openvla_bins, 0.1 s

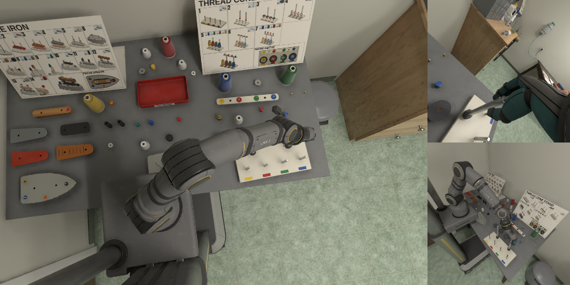R 283 -17 950, -3 20 98, 100 -7 4, 17, tips 12 24 104, 17 54 105, 3 54 105. Base. Camera 1095, 0 -20 -98

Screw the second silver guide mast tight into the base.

127 129 128 129 123 98 55 128 128 128 128 128 128 128 128 128 128 128 128
